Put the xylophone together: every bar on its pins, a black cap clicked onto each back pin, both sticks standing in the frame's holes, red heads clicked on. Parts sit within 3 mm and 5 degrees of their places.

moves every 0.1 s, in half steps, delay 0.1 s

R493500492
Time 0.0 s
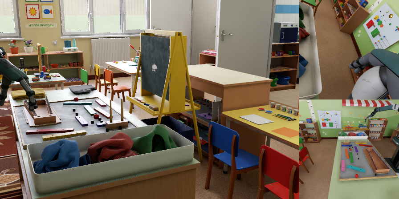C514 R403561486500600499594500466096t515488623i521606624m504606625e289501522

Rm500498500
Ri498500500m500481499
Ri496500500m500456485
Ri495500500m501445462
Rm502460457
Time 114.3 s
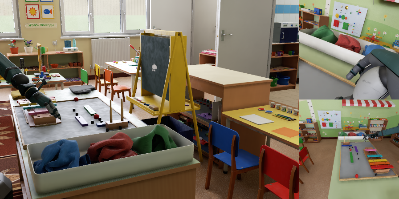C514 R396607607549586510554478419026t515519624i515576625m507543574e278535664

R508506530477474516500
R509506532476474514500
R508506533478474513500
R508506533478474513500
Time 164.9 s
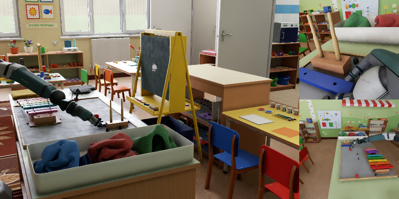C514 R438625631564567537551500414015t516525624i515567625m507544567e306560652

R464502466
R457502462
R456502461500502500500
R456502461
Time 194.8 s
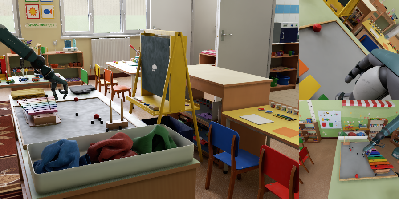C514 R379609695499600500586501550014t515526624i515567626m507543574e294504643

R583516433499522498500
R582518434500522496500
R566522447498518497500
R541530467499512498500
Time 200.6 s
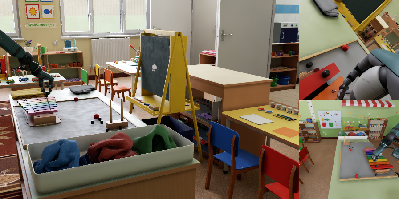C514 R352605712500600500573500568004t515533624i516558625m507545563e280499644

Rt500503499i500497499m500499502
Rm500499503
R487504514m500499503
R485508514497500499500
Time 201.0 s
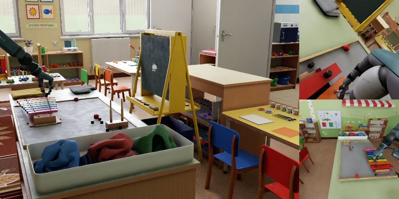C514 R352605712500600500573500568004t515532624i516559625m506544566e280499644

R483512515497500502500
hold
R487504514
hold
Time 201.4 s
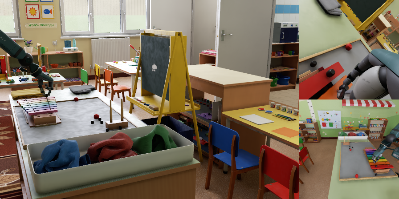C514 R351607712499600499573502569004t515532624i516559625m506544566e280499645

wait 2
R486502513499500498500
R485502511500498496500
R485506511
R485512511
R486516513
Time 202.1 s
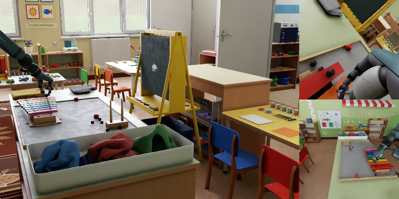C514 R351607712500600499572501570004t515532624i516559625m506544566e280499645

R487516514
hold
hold
hold
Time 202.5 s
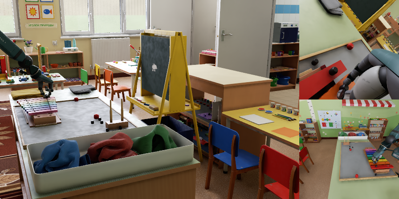C514 R351610712500600499572501570004t515532624i516559625m506544566e281500646

R486504513t500503500m500500501
Rt500501500i500499500
Rt500499500i500501500m500500499
R486500513t500497500i499503500m500500499
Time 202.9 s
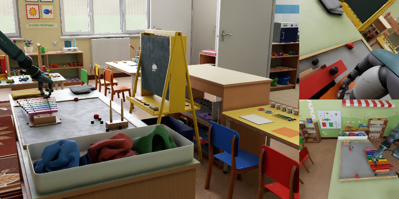C514 R351610712500600499572501570004t515532624i516559626m506544567e281500646

R488486512t500495500i499505500
R488474512
R486472513t500498500i500505500m500500502
R486478513
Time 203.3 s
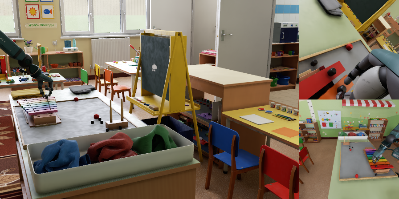C514 R351606712500600499572501570011t515527624i515564626m506544566e279499644

Rm500500502
Rm500500502
Rm500500502
R487500514m500500502
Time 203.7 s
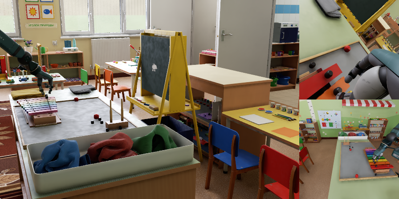C514 R351604712500600499572501570013t515527624i515567625m506543569e279498644

R493500511499502498500m500500502
R516504495499508498500m500500502
R541508476499516498500m500500502
R565510460500522500500m500500502
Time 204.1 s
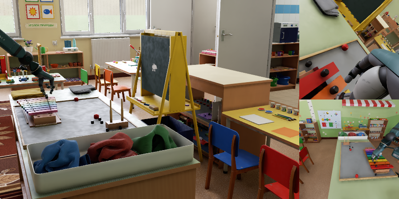C514 R356605709500600499575500566013t515527624i515567625m507543572e281499644

R578510452499524498500m500500502
R584512446499524498500m500500502
R586512445499524498500
R586512445499522498500
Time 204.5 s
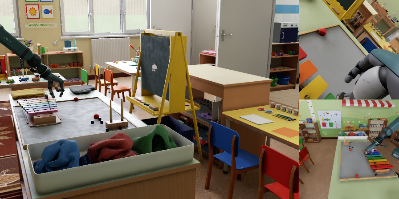C514 R374607696500600500585501553013t515527624i515567625m507543574e289502643

R588510444499522498500
R588512444499520498500
R588510444499520498500
R588512444499520498500
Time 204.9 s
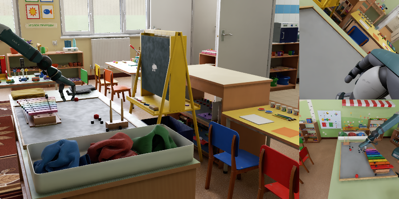C514 R393609683499600500591501540013t515527624i515567625m507543574e299507641

R589510443499518498500
R589512443499518498500
R588512444499518498500
R588512444499516498500
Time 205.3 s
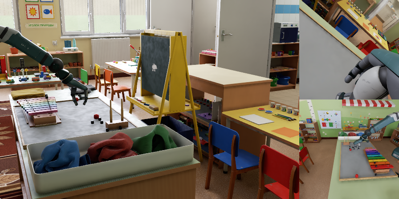C514 R412611670499600500596501529013t515527624i515567625m507543574e310514639

R590510445499516498500
R589510446499514498500
R582514450499514498500
R556522465499510498500
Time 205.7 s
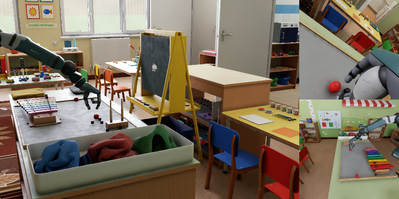C514 R431613657499600500598501519013t515527624i515567625m507543574e322525635

R531530482
R511522498
hold
hold
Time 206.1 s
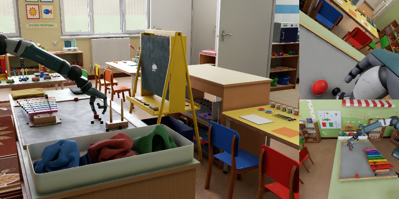C514 R436617654499600500599501517013t515527624i515567625m507543574e326530634

hold
hold
hold
R496500509
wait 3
R496518509t500499500i499501500
R496534509499502498500
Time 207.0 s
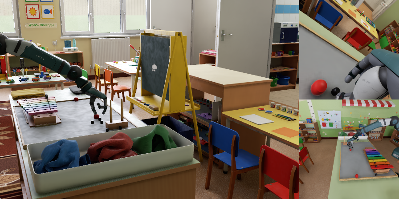C514 R436617654500600500599500517013t515527624i515567625m507543574e326530634

R496540509i500501500
R495532512
R495518512
hold
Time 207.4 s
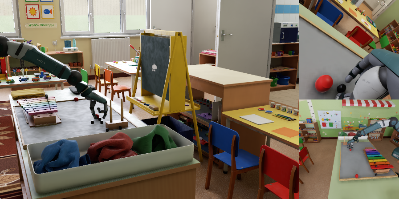C514 R436624654500600500599500517014t515526624i515568625m507543574e327532634

hold
hold
Rt500505500i500495500
hold
Ri500495500
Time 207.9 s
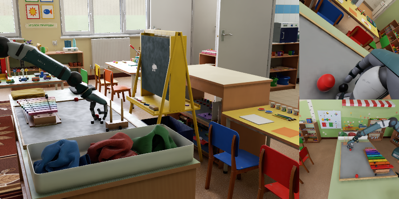C514 R436624654500600500599500517011t515528624i515566626m507543574e327532634

Rt500504500i500494500
Ri500494500
Rt500504500i501494500
Rt500501500i500497499
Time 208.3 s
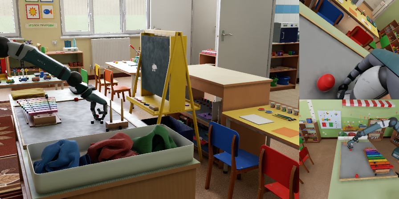C514 R436624654500600500599500517004t515532624i516560626m507543574e327532634

Rt501505499i501494498m500500499
Rt501509497i501491497m500500497
hold
Rt501510497i502491497m500500497
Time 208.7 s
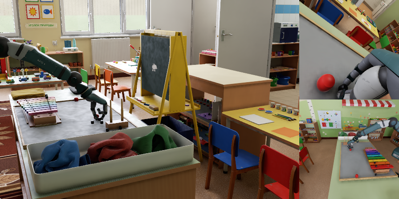C514 R436624654500600500599500517002t515533624i516558626m507543572e327532634

Ri502490497m500500497
Rm500500497
Rm500500497
hold
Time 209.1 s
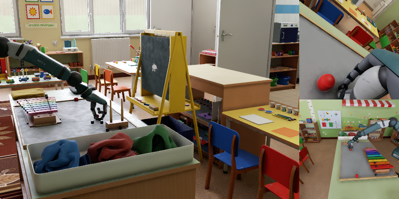C514 R436624654500600500599500517002t515533624i516558626m507544568e327532634

R494486510m500500497
R493458511
R473444525498498501500m500500497
R439450547498494501500
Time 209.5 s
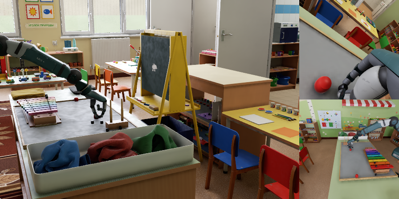C514 R434618654500600500599500517002t515533624i516558626m507544565e325528634

R412468563497490499500
R401478569499488498500m500501498
R400482570498488501500
R397484574498486501500
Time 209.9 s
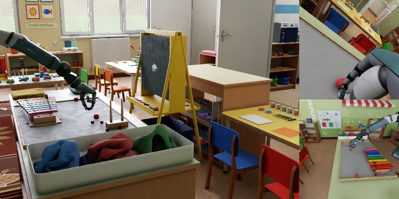C514 R416612665501600500597499525003t515533624i516558626m507544563e313516637

R397484574498486501500
R397484574498486501500
R397484574498484501500
R396486575498484501500
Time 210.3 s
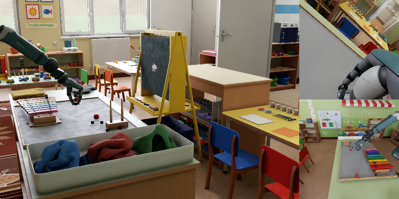C514 R397609677501600500593499536003t515533624i516558626m507545563e300507639

R394486576498482501500
R395484578498482501500
R393484579500480500500
R392484577500480500500
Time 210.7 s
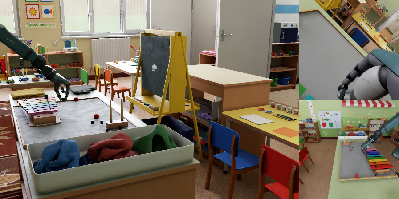C514 R377605689501600500588500548003t515533624i516558626m507545563e288501640

R394484576498480501500t502510497i501491497
R394486576498480501500
R408496568500482500500
R434514550500488500500
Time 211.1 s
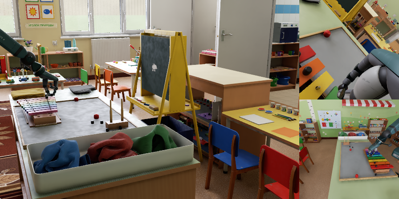C514 R359603700501600500580500560003t516533624i516558626m507545563e279497639

R460522535
R477516525498498501500
R483504519
hold
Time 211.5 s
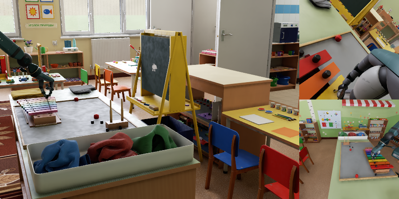C514 R355605702500600500578500563003t516533624i516558626m507545563e279498641

hold
R487506514499500498500
R486512513498498497500
R486516513
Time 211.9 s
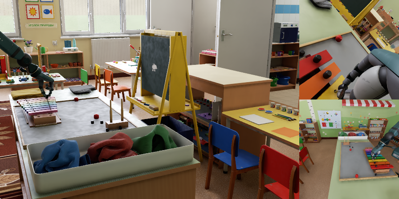C514 R355606702501600500577500564003t516533624i516558626m507545563e279498641

R487516514
R487514514
R489514513
hold
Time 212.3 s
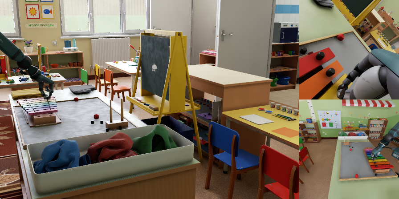C514 R355609702501600499577500564003t516533624i516558626m507545563e281499642

hold
hold
R487502514t501507498i501493498
R487504514t500502499i500498499
Rt500499500i500501500
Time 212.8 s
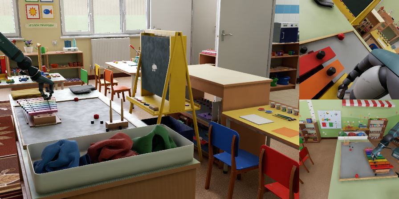C514 R355610702501600499577500564004t516533624i516558626m507545563e281499642

R489500513t500497500i500503500
R489488513t500495500i499505500
R489474513t500493500i499509499m500499505
R486472513t500497500i499506500m500499504
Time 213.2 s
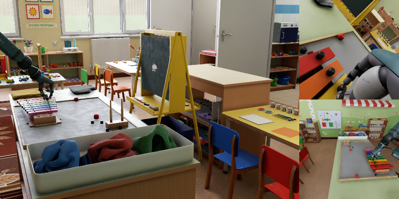C514 R355607702501600499577500564011t515528624i515564625m507544564e280498641

R487478514m500499507
R487490514
hold
R489500513m499500502
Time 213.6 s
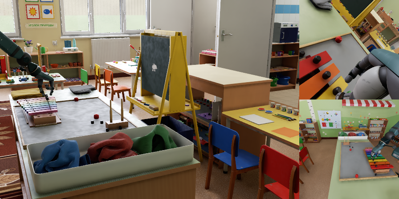C514 R355604702501600499577500564013t515527624i515567626m506543571e278497640

Rm499500502
Rm500500502
Rm500500502
R499502503499504498500m500500502
R523506484499512498500m500501502
R547508466500518500500
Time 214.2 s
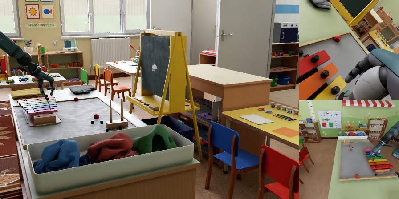C514 R358604700501600500579499562013t515527624i515568626m506543573e279498640

R563510454500522500500
R569512448497522499500
R573512443499522498500
R575512442499522498500
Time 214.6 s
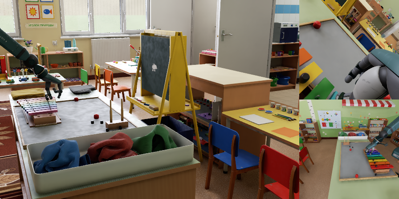C514 R373606688500600500587500549014t515527624i515567626m506544574e286500639

R576512439499522498500
R577510441497522499500
R577512441497520499500
R577512441499520498500
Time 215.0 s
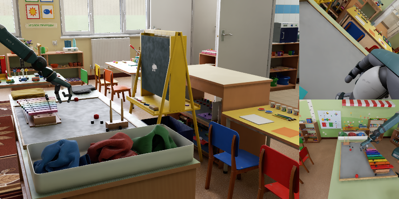C514 R390608674500600500593500536014t515527624i515567626m506544574e295503637

R576512439499520498500
R578510438499518498500
R579510440499518498500
R579512440499518498500
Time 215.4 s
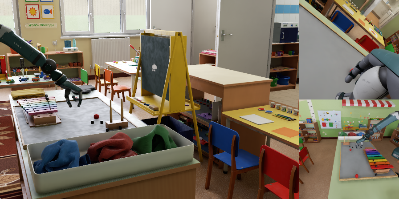C514 R406611660500600500597500524014t515527624i515567626m506544574e305509634

R579510440499516498500
R577512441499516498500
R573512443499514498500
R559518454499512498500
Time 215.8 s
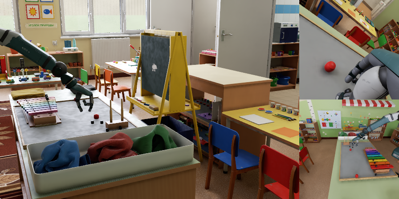C514 R423613646500600500599500513014t515527624i515567626m506544574e316517630

R536526474
R515526494499504498500
R504516502
hold
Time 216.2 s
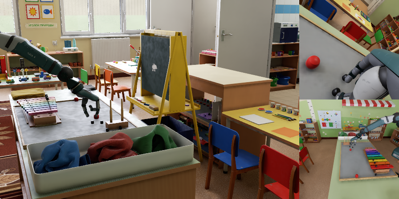C514 R428617641500600500600500510014t515527624i515567626m506544574e320522629

R496500509
hold
R496508509t500499500
R497526511
R497538511
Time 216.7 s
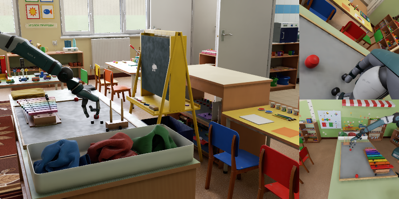C514 R428618641500600500600500510014t515526624i515567626m506544574e321523629

R497536511
R496526509
hold
hold
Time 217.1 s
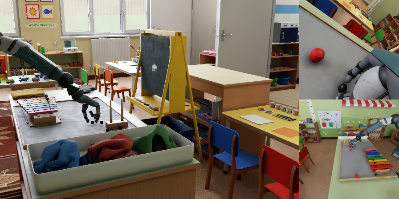C514 R428625641500600500600500510014t515526624i515567626m506544574e323525629

Ri500501499
hold
Rt500504500i500495500
Ri500497500
Rt500504500i500496500
Rt500504500i501495500
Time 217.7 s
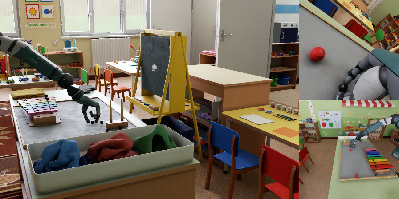C514 R428624641500600500600500510010t515529624i515564625m506544574e323525629

Ri500496500
Rt499503500i500496500
Rt499504500i500495500
Rt500499500i500499500
